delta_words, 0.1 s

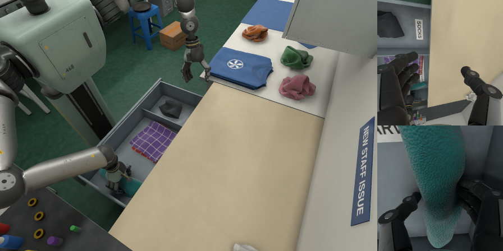R -362 937 354, -1 100 -5, -46 -4 -89, 71, tips 0 -45 145, 23 43 146, 0 43 146, -23 43 146. L 15 640 739, 13 95 -30, 87 -25 -43, 80, tips 0 49 145, 23 -48 147, 0 -48 147, -23 -48 147. Base. Camera 1592, -4 81 59, 100 4 0

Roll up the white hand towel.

R up 6 away 1 open 3t500498500i500503500m500503500r500503500 L right 0 open 1t500500500i500500500m500500500r500500500 B500500500
